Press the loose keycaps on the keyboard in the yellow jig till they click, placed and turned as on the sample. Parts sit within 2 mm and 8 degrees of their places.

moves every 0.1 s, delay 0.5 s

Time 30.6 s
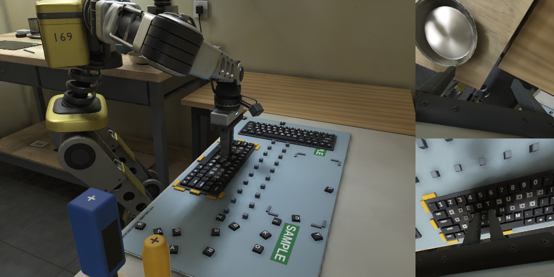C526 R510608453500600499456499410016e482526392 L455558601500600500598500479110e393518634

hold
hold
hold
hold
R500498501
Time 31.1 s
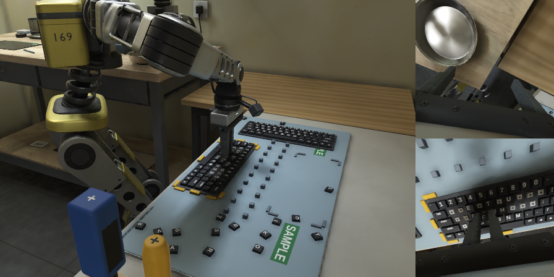C526 R510609453500600500456500410016e482527392 L455558601500600500598500479110e393518634

R500497501500500500479
R500497500
hold
hold
R500501500
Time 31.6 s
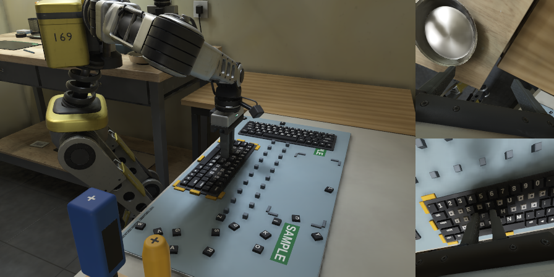C526 R510609453500600500456500410021e483527393 L455558601500600500598500479110e393518634

R500506500
R499510500
R500507500
hold
hold
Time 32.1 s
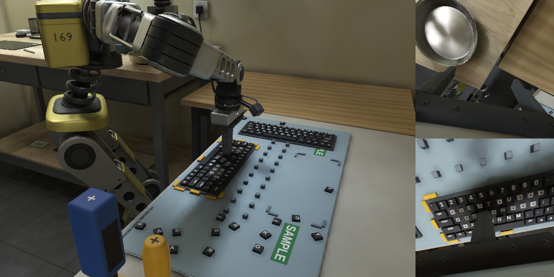C526 R510608453500600500456500410000e482526392 L455558601500600500598500479110e393518634

R499499500
R499492498501501500518
R500490485500503500500
R500493468500505500500
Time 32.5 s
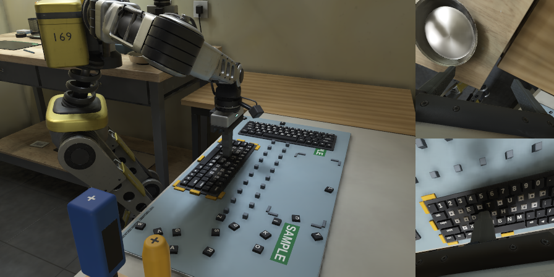C526 R510609453500600499456500410000e483527393 L455558601500600500598500479110e393518634

R500498452500507500500
R500500441500508500500
R500500437500509500500
R500500437500509500500e457495489
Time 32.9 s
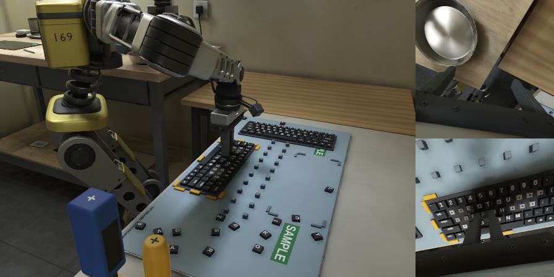C526 R510607451500600500454500411018e479526391 L455558601500600500598500479110e393518634

R500500437500509500500e462497492
R500500438500510500500e469498495
R500500438499510500500e477499497
R500501439499509500500e483500499
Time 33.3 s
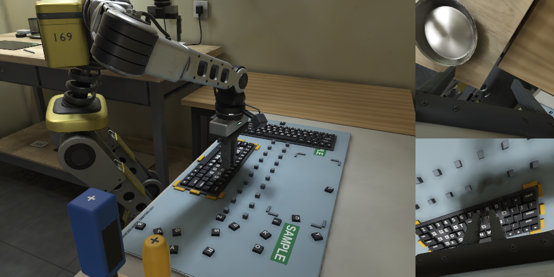C526 R510606427500600500444500417018e460523383 L455558601500600500598500479110e393518634

R500503449499507500500
R500505462499505500500
R500504480500503500500
R500502494
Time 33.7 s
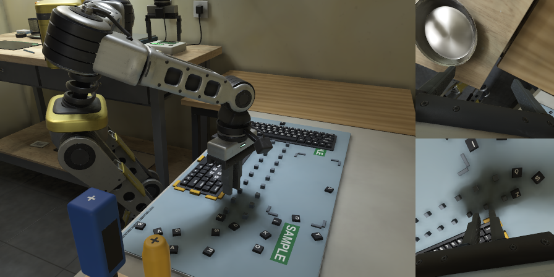C526 R509606399500600500433500426018e446522381 L455558601500600500598500479110e393518634

hold
R500500500499500500500
hold
R500501501
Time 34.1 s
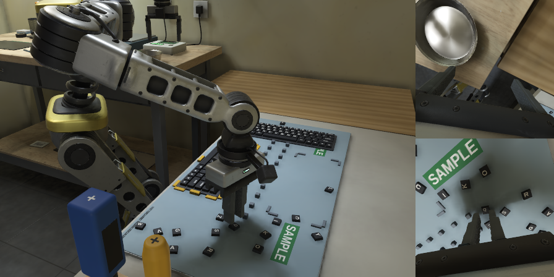C526 R509608382500600500427500432018e444522381 L455558601500600500598500479110e393519634

R500505501
R500509501500501500500
R500509501
R501507501
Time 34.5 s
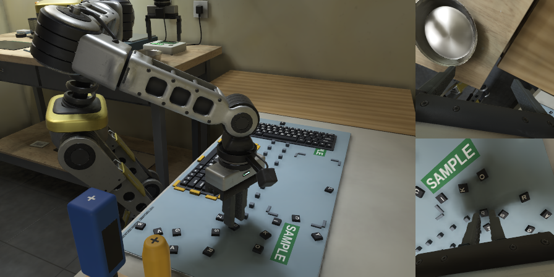C526 R509608382500600500427500432018e444522381 L455558601500600500598500479110e393519634

R500504500
R500502500
hold
R500500500500500500497
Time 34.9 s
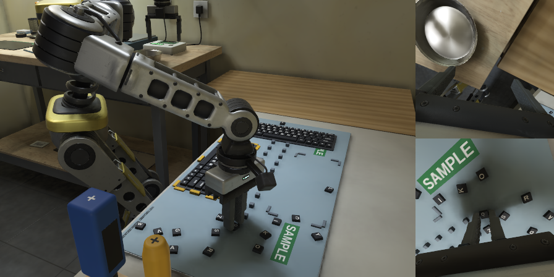C526 R509611382500600500426500433018e445522381 L455558601500600500598500479110e393518634

hold
hold
hold
hold
hold
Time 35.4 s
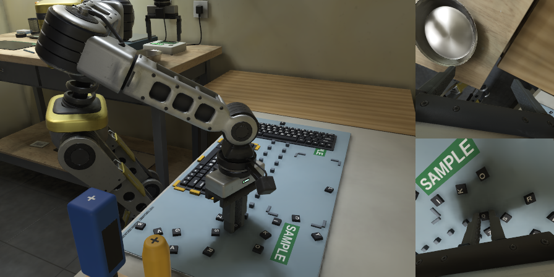C526 R509612383500600500426500433017e446522381 L455558601500600500598500479110e393518634

hold
R500492500
R500484502
R502486515500498500500
R504493532500496500500e503502499
R506497547500494500500e511504501
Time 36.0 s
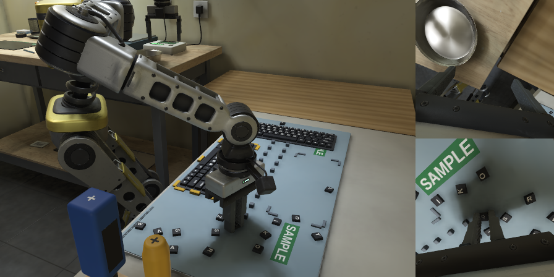C526 R509612383500600500426500433016e446522381 L455558601500600500598500479110e393518634

R508499557500492500500e521502501
R508500561500492500500e528502503
R508500561500492500500e533503505
R508500561501492500500
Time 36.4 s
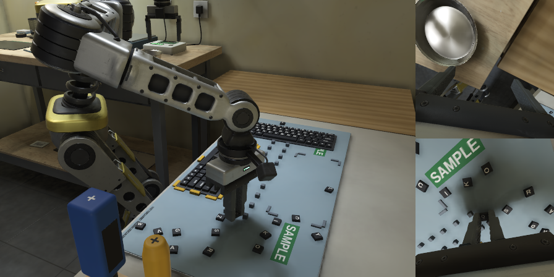C526 R510607389500600500428500430016e445522381 L455558601500600500598500479110e393518634

R508500561501492500500
R508500561500492500500
R508500561500492500500
R508500562501492500500e551503527
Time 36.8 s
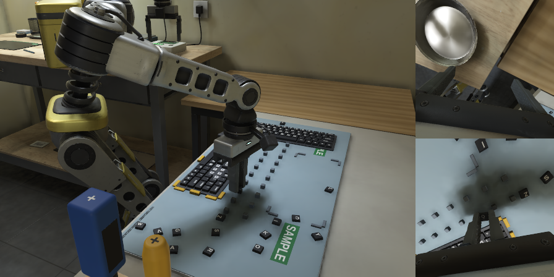C526 R514607418500600499438500421016e456523382 L455558601500600500598500479110e393518634

R507501559501492500500e549503533
R507502549500493500500
R504505536500495500500
R502504520
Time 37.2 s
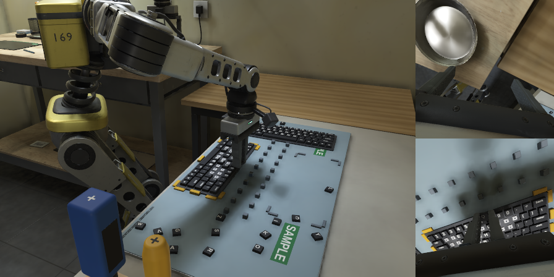C526 R518607442500600499447500415016e476526389 L455558601500600500598500479110e393518634

R501501507501499500500
hold
hold
R501503499
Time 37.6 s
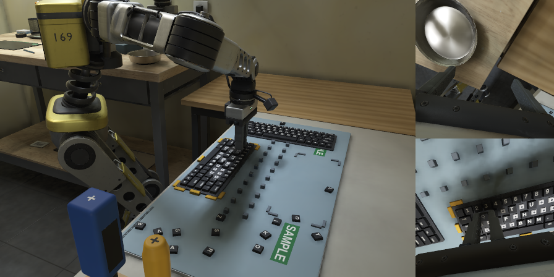C526 R520608463500600499456499410016e494527402 L455558601500600500598500479110e393518634

R501505499500500500505
hold
hold
hold
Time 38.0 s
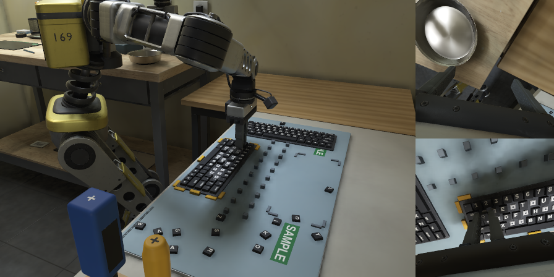C526 R521608465500600500456500410016e495527403 L455558601500600500598500479110e393518634

hold
R501498500
R501497500500500500479
R501497500
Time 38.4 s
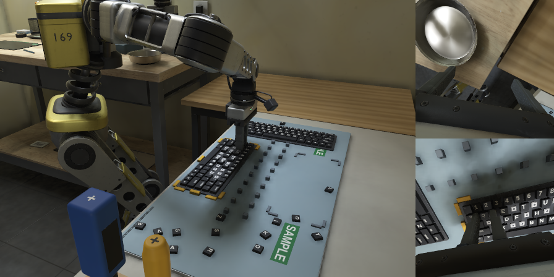C526 R521609465500600500456500410021e495528403 L455558601500600500598500479110e393518634

R500499500
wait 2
R500505500
R500510500
R500508500
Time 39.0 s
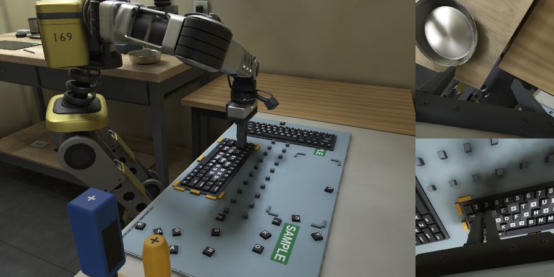C526 R521608465500600500456500410000e495528403 L455558601500600500598500479110e393518634

hold
hold
R499499500
R501492498500500500518
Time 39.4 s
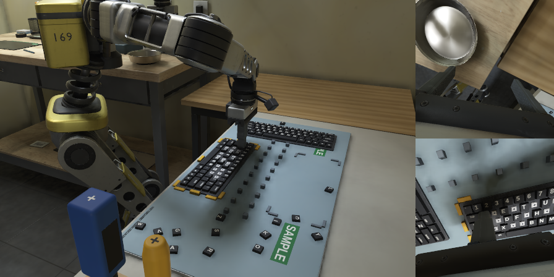C526 R521609465500600500456500410000e495528403 L455558601500600500598500479110e393518634

R511490488500502500500
R521493477500503500500
R531498465500505500500
R537499458500506500500
R540500455500506500500
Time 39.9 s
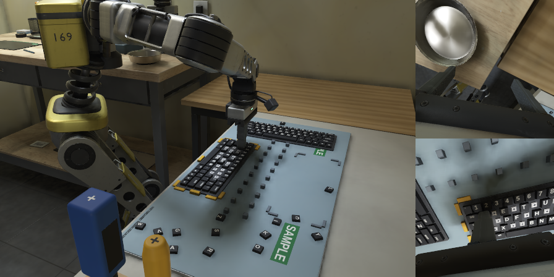C526 R521608465500600500456500410003e495528403 L455558601500600500598500479110e393519634

R541500454500506500500
R540500455500507500500
R540500455500507499500e508497506
R541500455500506499500e511499510
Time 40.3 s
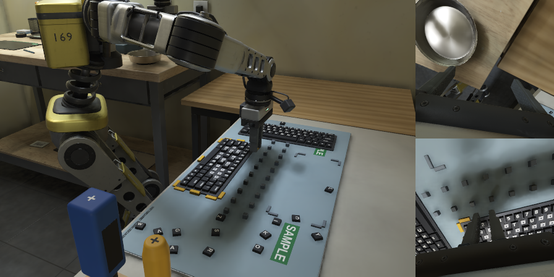C526 R536606448500600500449500414018e491527398 L455558601500600500598500479110e393518634

R540500456499506499500
R532504463499505500500
R524506473499504500500
R513504486
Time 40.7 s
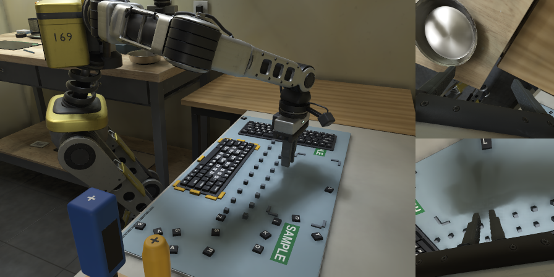C526 R551607431499600501442500419018e491526399 L455558601500600500598500479110e393518634

hold
R500500499
hold
R500501500
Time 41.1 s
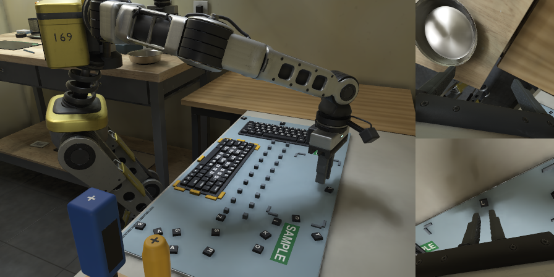C526 R565608414500600500436500423018e498529406 L455558601500600500598500479110e393518634

R500505501
R500509501
R500510500
R500508499
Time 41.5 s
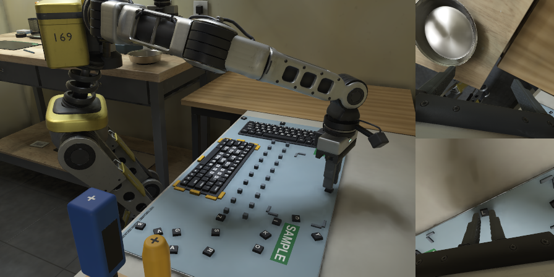C526 R566608413500600500436500423018e498529406 L455558601500600500598500479110e393518634

R500504500
hold
hold
R500501500500500500497
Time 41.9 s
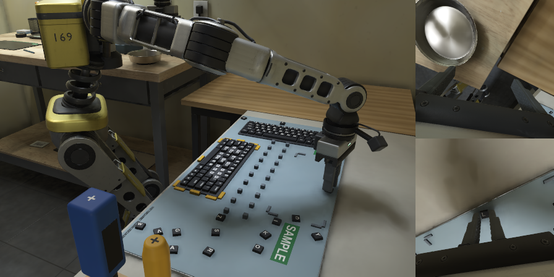C526 R566611413500600499436499423018e499531407 L455558601500600500598500479110e393518634

hold
hold
hold
R500492500
R497484500
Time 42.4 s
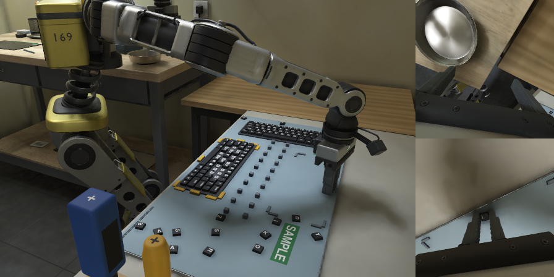C526 R566612413500600500436500423016e499531408 L455558601500600500598500479110e393518634

R485485504500498500500
R470492508500497500500
R455497512500496500500
R445500514501494500500
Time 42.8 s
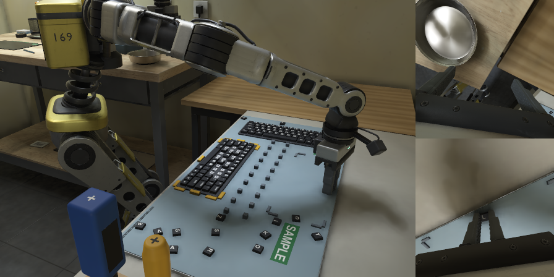C526 R566610413500600500436500423016e499531407 L455558601500600500598500479110e393518634

R441500516501493500500
R440500516500494501500
R440501516500494501500
R441501516500493501500
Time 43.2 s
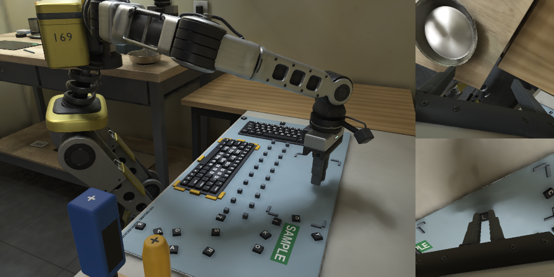C526 R554607417500600499439499421016e489527397 L455558601500600500598500479110e393518634

R440500516501494501500
R442501515501494501500
R452503513500495501500
R464505510500496501500e483500496 Le500499500
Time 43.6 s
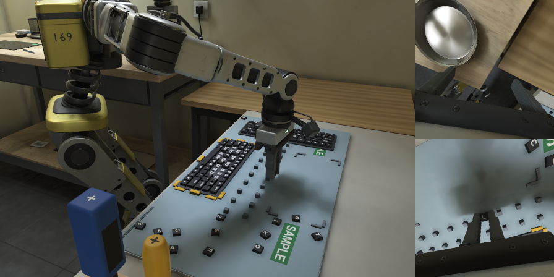C526 R528607424501600499447500415016e472525387 L455558601500600500598500479110e393518634

R481504505
R494502501
R499501500
hold
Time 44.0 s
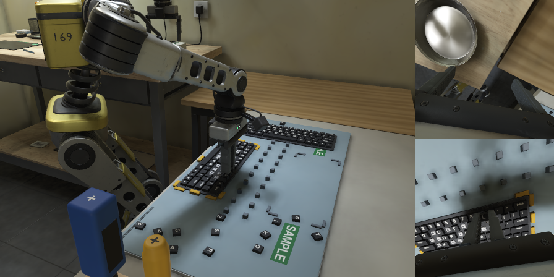C526 R503607431500600500455500411016e459523383 L455558601500600500598500479110e393518634

hold
R501503500
R501505501500500500505
R500504501
